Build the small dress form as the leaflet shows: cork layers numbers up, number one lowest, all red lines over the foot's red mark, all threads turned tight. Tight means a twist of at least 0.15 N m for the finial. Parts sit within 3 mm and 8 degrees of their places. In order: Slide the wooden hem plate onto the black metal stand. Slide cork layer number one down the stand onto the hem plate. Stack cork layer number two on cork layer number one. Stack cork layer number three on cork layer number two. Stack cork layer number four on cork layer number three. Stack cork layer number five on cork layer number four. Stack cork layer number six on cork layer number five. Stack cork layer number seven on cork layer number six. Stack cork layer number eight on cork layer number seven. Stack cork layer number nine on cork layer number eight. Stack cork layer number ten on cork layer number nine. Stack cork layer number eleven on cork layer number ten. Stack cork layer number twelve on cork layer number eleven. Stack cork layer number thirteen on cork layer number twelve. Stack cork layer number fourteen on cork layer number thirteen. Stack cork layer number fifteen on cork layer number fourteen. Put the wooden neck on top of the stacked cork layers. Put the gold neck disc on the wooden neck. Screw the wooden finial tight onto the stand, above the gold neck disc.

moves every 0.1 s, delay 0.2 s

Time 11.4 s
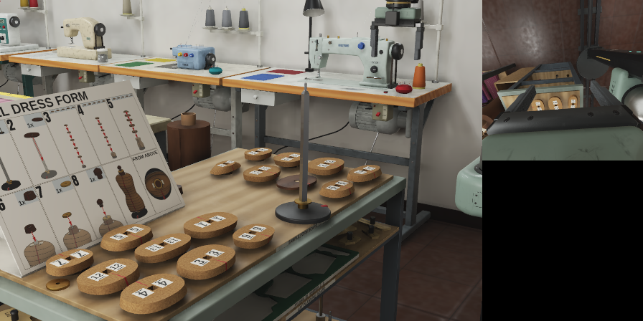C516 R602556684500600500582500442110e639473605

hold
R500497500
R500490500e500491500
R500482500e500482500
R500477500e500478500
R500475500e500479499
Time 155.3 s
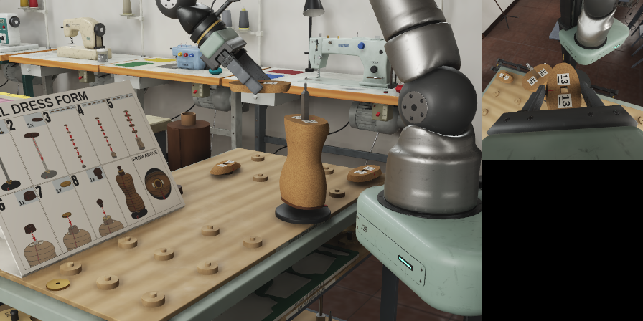C516 R512551551569570480472500404070e545467532

R529489521500528500500
R524499517500529500500
R519508512500528500500
R514514508500524500500
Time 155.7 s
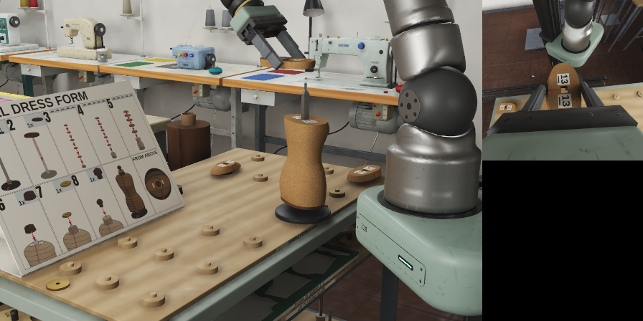C516 R525543561555570454436500423070e555465533

R509514505501520500500
R505512503501513500500
R502508501501508500500
R500504500
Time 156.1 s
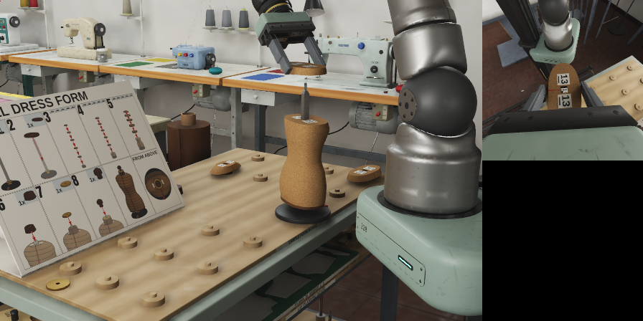C516 R531547565534570438412500452070e559465537

hold
hold
hold
R500500500
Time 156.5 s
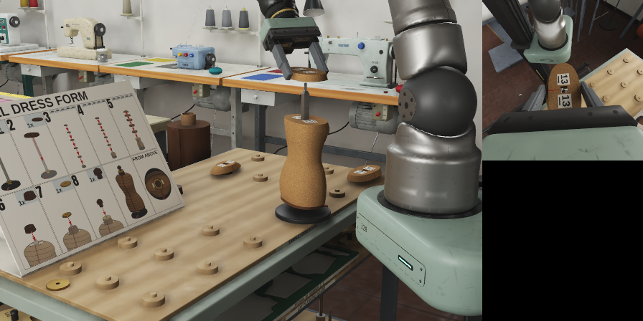C516 R532550566530571436409500458070e560466537

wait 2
R501504499
R502509497500500501500
R501512498
R500514500
R500516500
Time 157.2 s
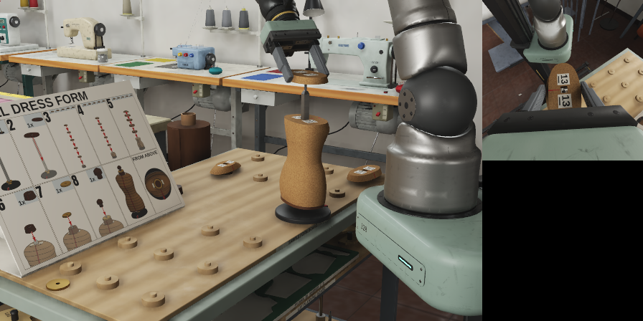C516 R532552565529571436409500458070e560466538

R500517500
R500520500e500506511
R500523500
R500522500
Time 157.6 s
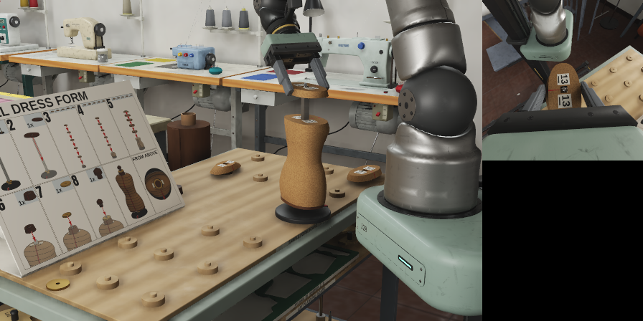C516 R532558565529571436409500458070e558467540

R500519500
R500513500
R500508500
hold
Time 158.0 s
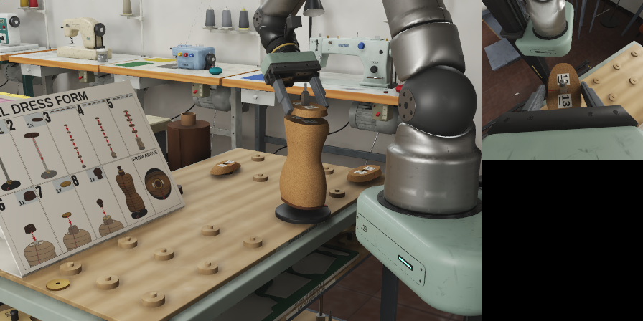C516 R532568565529571436409500458070e557470545

R500501500500500500512
hold
hold
hold
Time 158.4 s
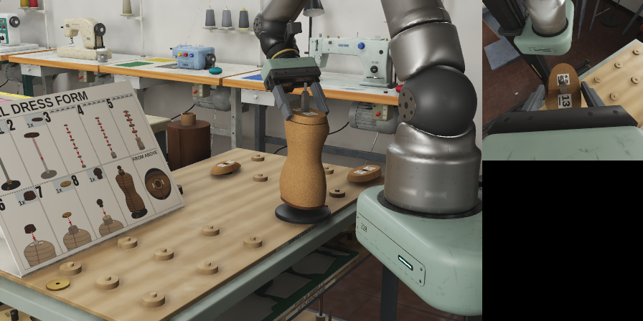C516 R532570565529571436409500458082e557471546

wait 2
R498495504
R496489509
R495486514
R494485518500501500500
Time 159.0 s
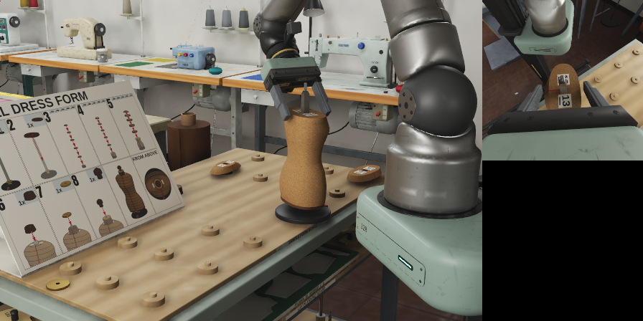C516 R532569566529571436409500458082e557471546

R498487525499505500500
R505491533499510500500
R515499539500517500500
R523506540500521500496
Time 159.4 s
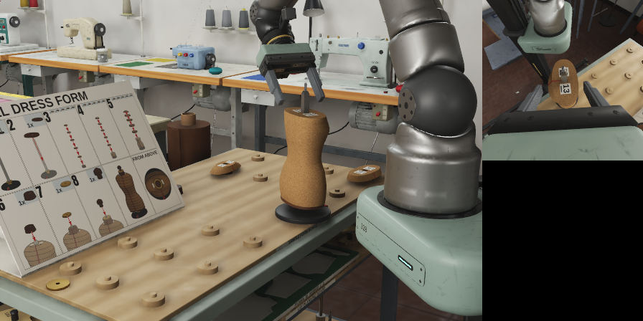C516 R530563574527571435408499461082e557473549

R529514539500523500500e520518526
R531522537500523500495e522520527
R532527535500522500500e521522526
R531531534500520500497e521525526
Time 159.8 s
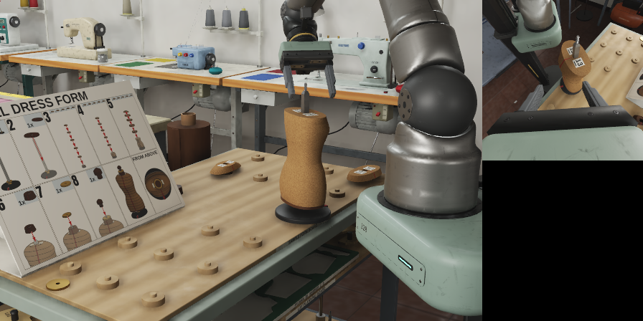C516 R539565591507571429401499490078e562479559

R532533532500520500500e522527525
R533534531500520500500e523528523
R532535531501520499500e524530521
R532536532501520499500
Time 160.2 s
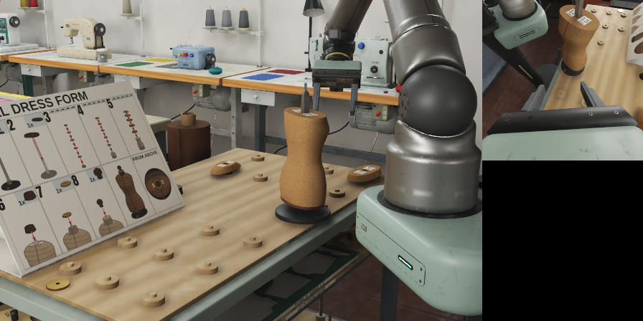C516 R553578607484570430402500522071e572490570

R532535530501519500500
R531533529500518500500
R525530524500515500500
R519526519501511500500
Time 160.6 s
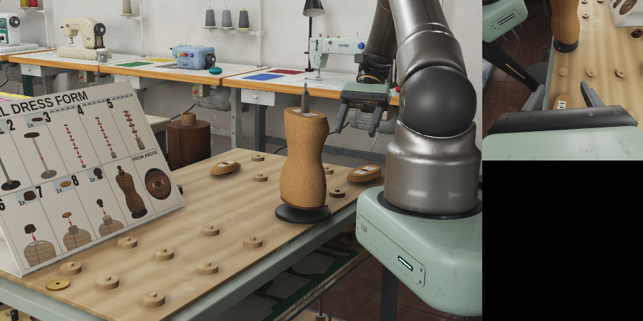C516 R567594621465570439413500550071e582505580

R512518512501507500500
R506512506501504500500
R502507502
hold
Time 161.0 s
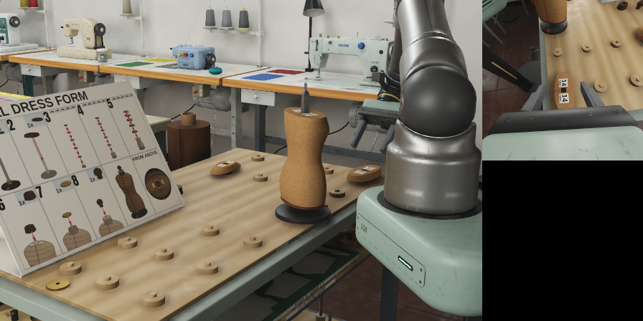C516 R576605629454570446424500565071e590517584

hold
hold
hold
R497504497
R494509494
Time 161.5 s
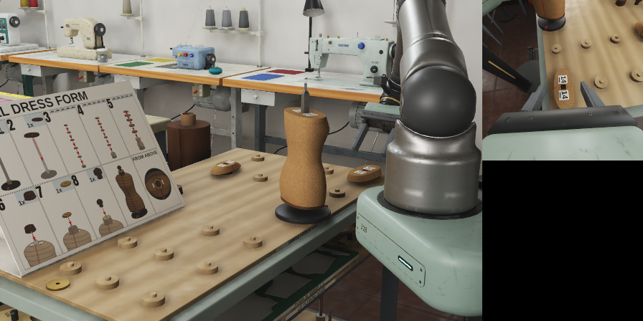C516 R576606630453571447425500566071e590518585

R492516493
R492522493
R495522494
R498518497
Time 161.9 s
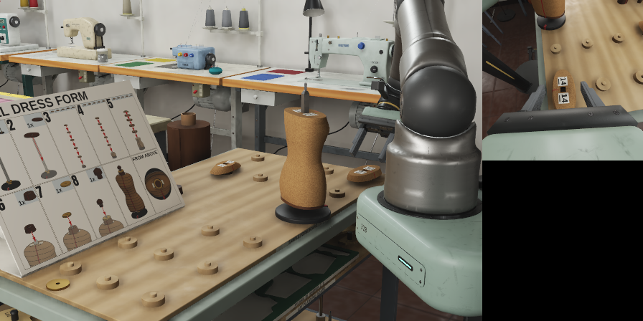C516 R574610628453571447424499566071e589518585

R499513499
R500508500
hold
R500501500500500500483
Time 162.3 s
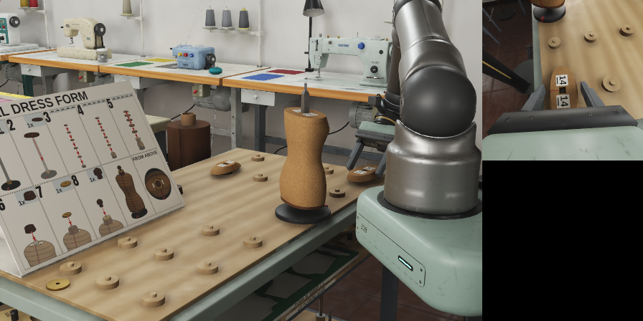C516 R573618626453571447424500565071e589522586

hold
hold
hold
R500499500500500500492
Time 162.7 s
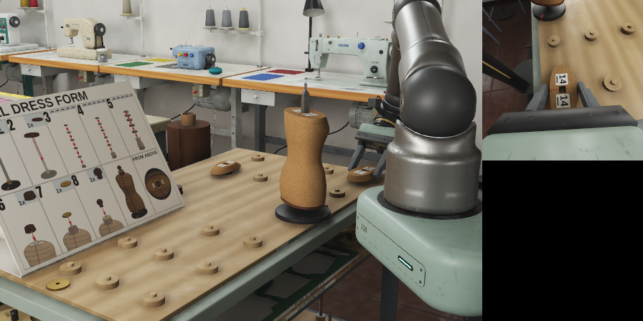C516 R573619626453571447424500565060e589523586

R500494500
R500487500
R499476498500499500500
R497466495499498500500
R491458487499493500500
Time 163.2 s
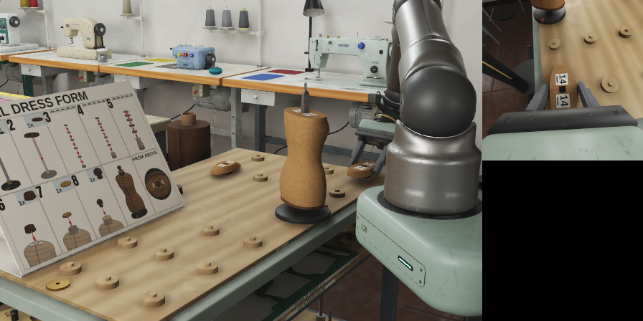C516 R573615626454571447424500565059e588521586

R486454479499489500500e489461484
R481453473499486501500
R480455470498484501500
R479455469498484500500
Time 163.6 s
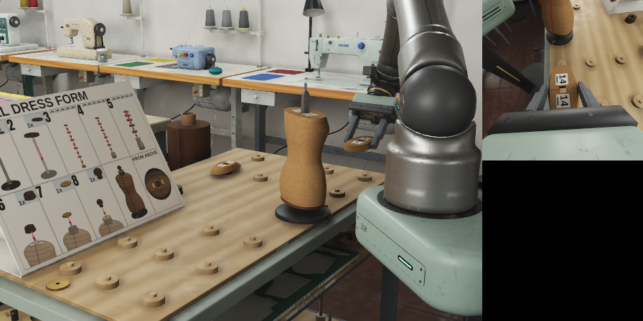C516 R568596619460570441417500556059e585506580

R479455469498484500500
R479455469498484501500
R479456470498483501500
R478457469499483500500
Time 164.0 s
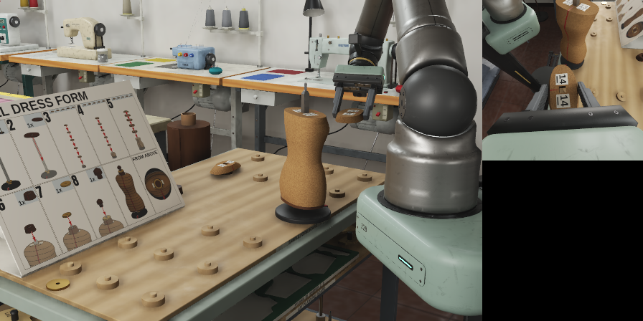C516 R559577605475569432406500535059e577490570

R477458469499483500500
R477459468498483500500e489477472
R476461467498483500500
R475465466499483500500
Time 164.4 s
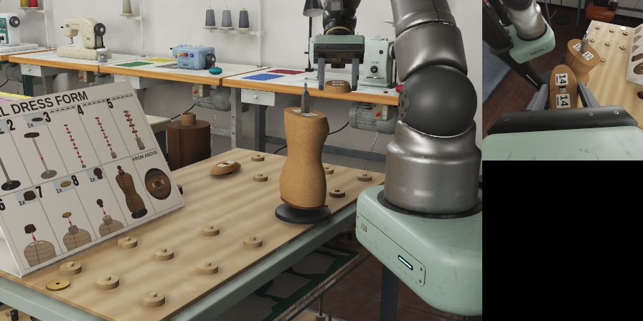C516 R550558591493568427400500510059e570477557

R473471465500482500500
R474483467501482500500
R476495469501482501500
R481507476501484501500
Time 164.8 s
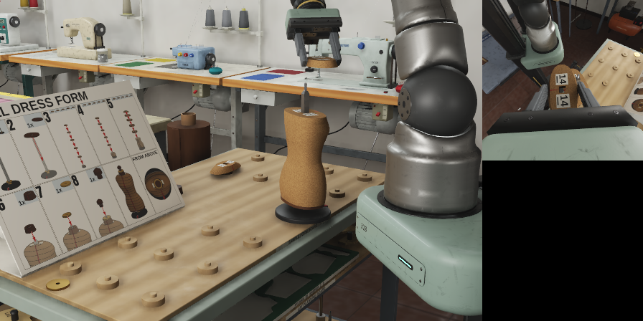C516 R539544576513568428401500483059e565468544

R487514483502487501500
R493514489502491501500
R497510494502495501500
R499506498
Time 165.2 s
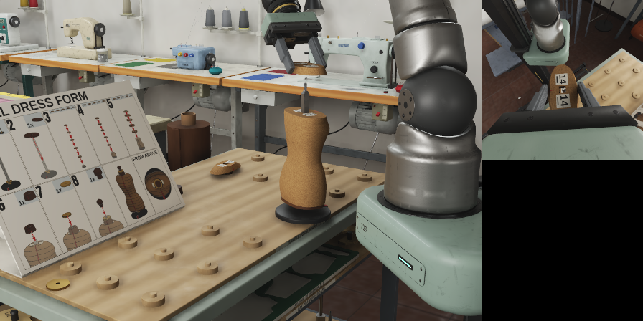C516 R532548566528570434408500461059e561466538

hold
hold
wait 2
R501503499
R502507498
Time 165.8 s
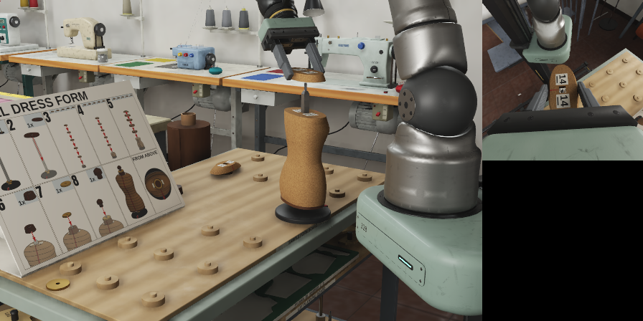C516 R531550565529571436409500459059e560466538

R501511498
R500513499
R500514500
R500515500
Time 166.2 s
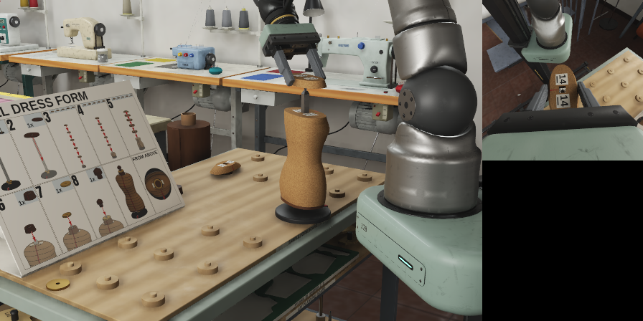C516 R532553565529571436409500459059e560466538

R500516500e501505509
R500518500
R500517500
R500514500
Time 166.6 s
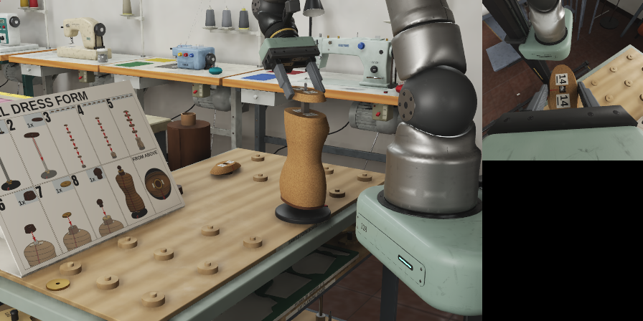C516 R532560565529571436409500459059e559468541

R500510500
R500507500
hold
R500501500500500500513
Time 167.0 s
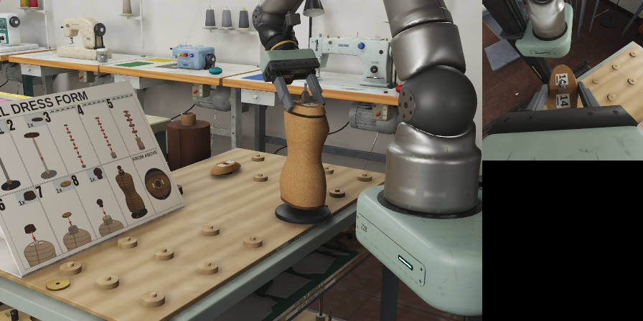C516 R532566565529571436409500459059e558470545

hold
hold
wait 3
R498495504
R496489509
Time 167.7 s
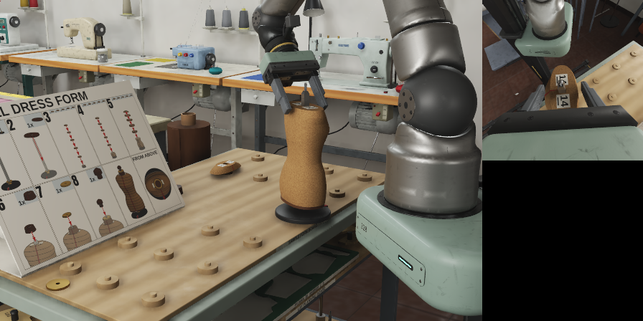C516 R532566565529571436409500459072e558470545

R494486513
R493486518
R489490527501504501500
R484496536503508501500
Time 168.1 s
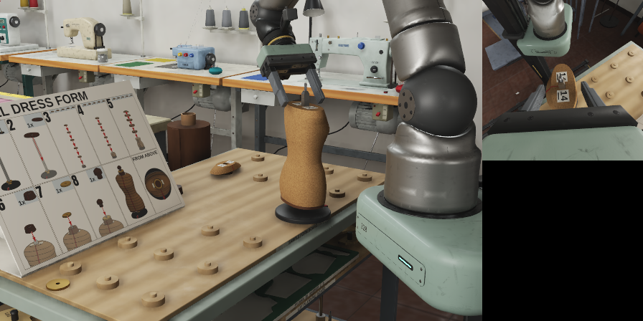C516 R530562568529571436409500459072e558470545

R479506544505513502500
R476515548507517502495e495524529
R476523549508519502500e495527529
R476528548508519501496e493528527
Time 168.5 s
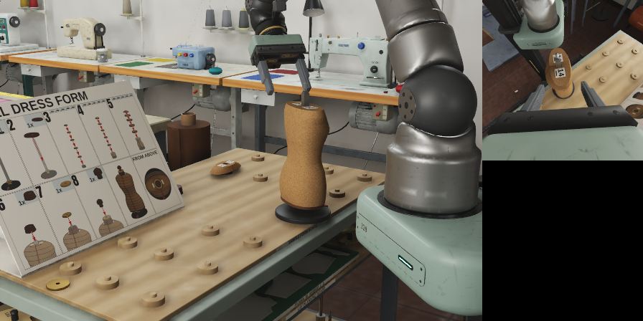C516 R523561583520574436405500469072e555476553

R476531547509519501500e492529525
R476533546509519500497e491530523
R476534545509519499500
R476535545509519499500
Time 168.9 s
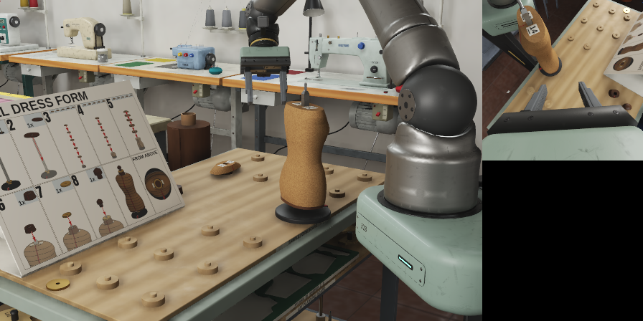C516 R512572604502582442400500497063e552489565

R477536545508519499500
R478536545508519498500
R478535544508519498500
R479534541508518497500
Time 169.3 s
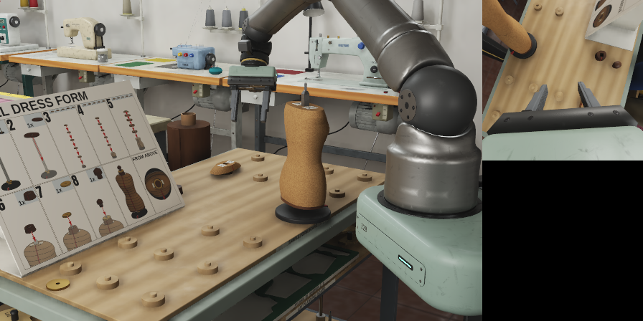C516 R502587624488588454403501526060e546505575

R483531535507515497500
R486526527505511498500
R491519517504507499500
R496513509502504499500
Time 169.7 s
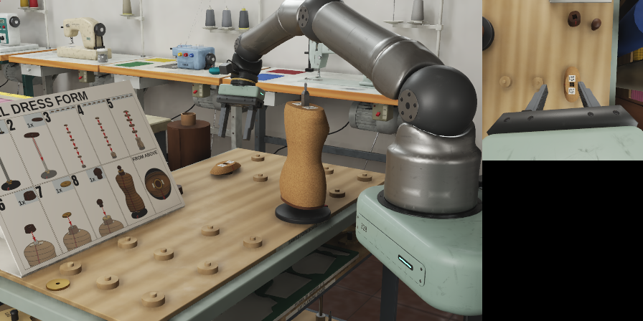C516 R493601641482593467413501549060e540525581

R498506503501502500500
hold
R500500500
hold
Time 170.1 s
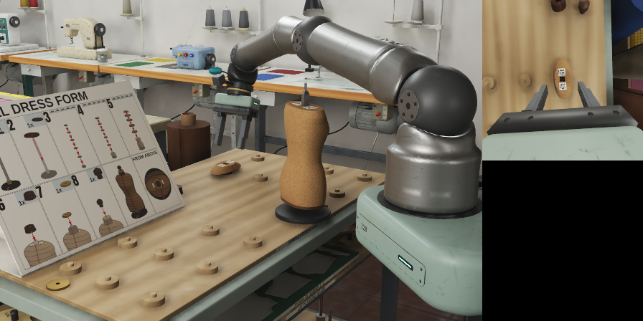C516 R491607646481594471417500556060e538534582

hold
hold
R498504497
R496510494
R494517491
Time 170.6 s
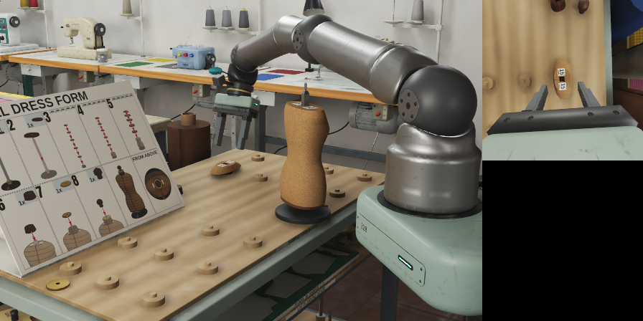C516 R491607646481594471417500556060e538534582

R493522491
R495521494
R498517497
R500512499
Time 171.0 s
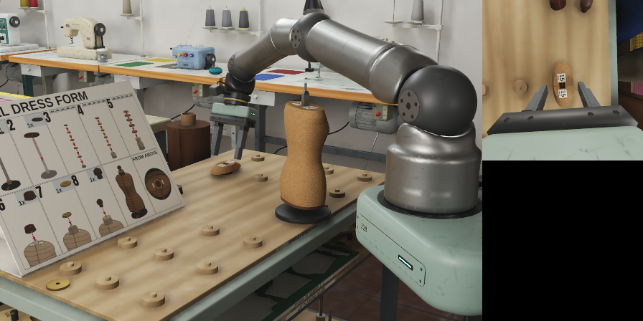C516 R488614643481594471417500556060e537533581

R500509500
hold
R500501500500500500483
hold
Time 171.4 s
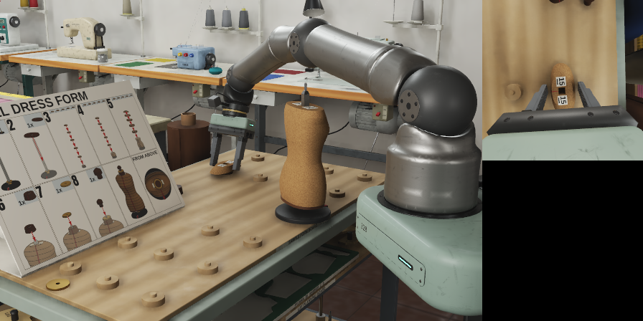C516 R488620642481594471417500556060e536536582

hold
hold
R500499501
R500493501500500500492
R501486499
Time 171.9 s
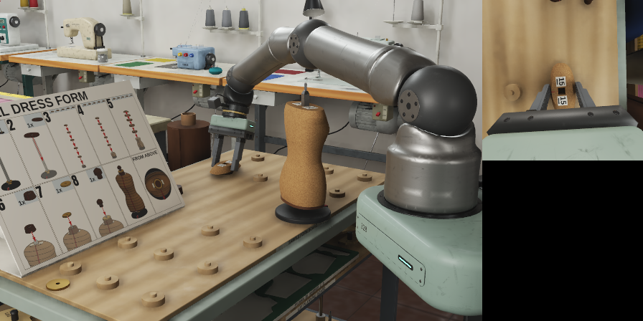C516 R488620642481594471417500556050e536536582

R502474496500499500500
R504465492500498500500
R508458481499495500500
R514454469498491500500e515442484
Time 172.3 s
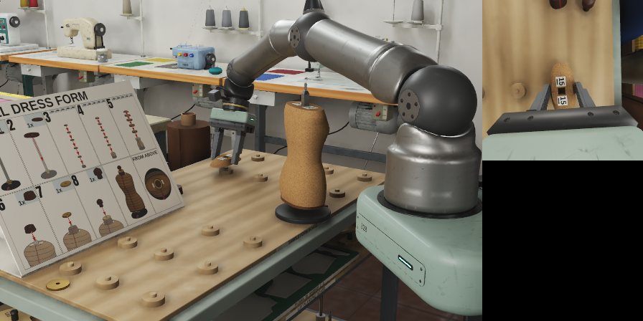C516 R488614641481594471417500555049e537530581

R517454462498489501500e517440479
R518456459498488501500
R519457457498488500500
R519457457498488500500
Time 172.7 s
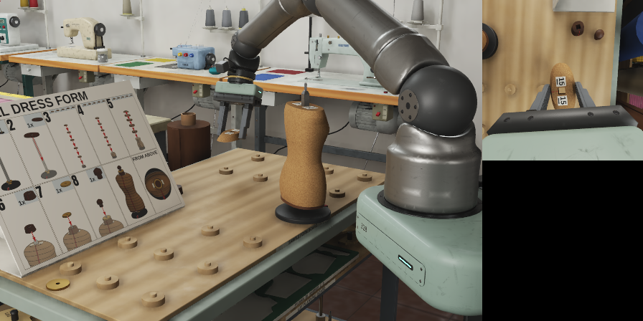C516 R494595630483593468411499545049e542506574

R520457457497487500500
R520457457497487500500
R520458458498487500500
R521458457498487500500
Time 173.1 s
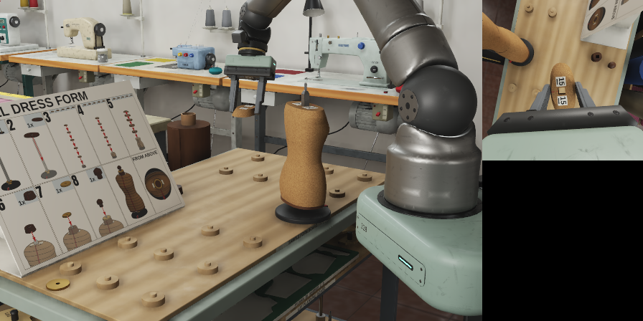C516 R502576611489593464404500528049e549485560

R521460456498486500500
R522462456498485500500
R524465455498485499500
R526470455499484499500
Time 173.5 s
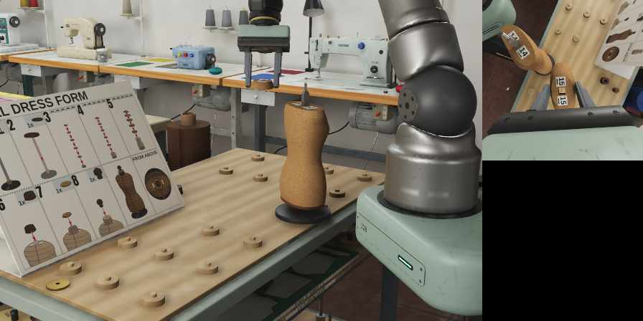C516 R512558592496592461400499509049e556469543

R527480458501481500500
R526492463502480500500
R522505473503481500500
R517513482503484501500
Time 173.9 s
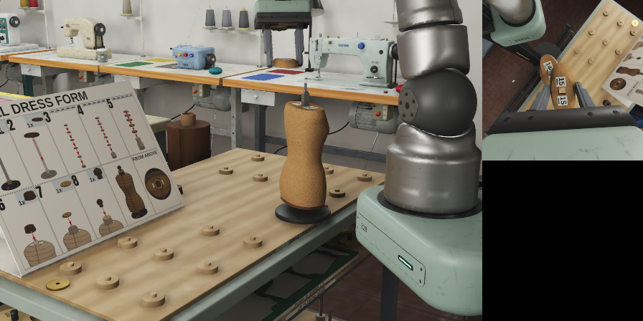C516 R523545573506592461401499484049e563460524

R511513491502489501500
R506510496502493500500
R502505499
hold
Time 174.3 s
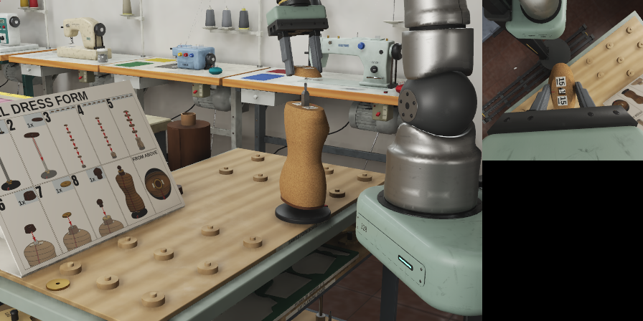C516 R531549564513594467408499461049e567457514

R500500500
hold
hold
R500504502
R500508503
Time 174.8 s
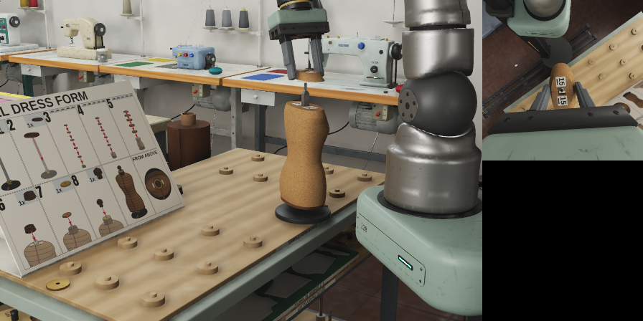C516 R531551564514594469409500459049e567457513

R500512503501500499500
R500514501
R500514500
R500514500
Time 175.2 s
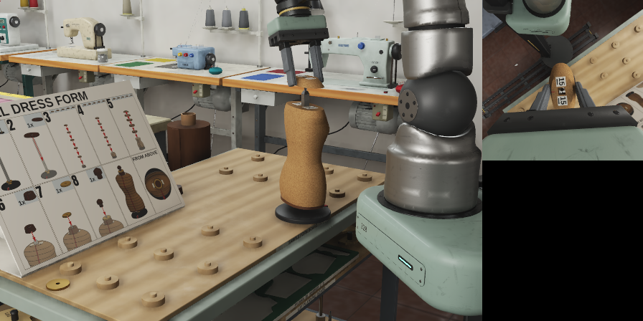C516 R531555565515594469409501459049e566457515

R500515500e500502509
R500515500
R500511500
R500507500
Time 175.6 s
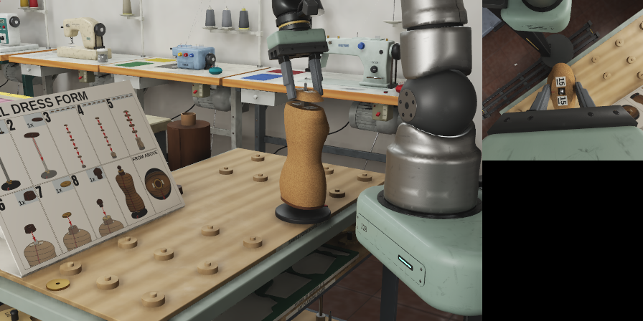C516 R531561565515594470409501459049e565458519

R500503500
R500501500500500500513
hold
hold
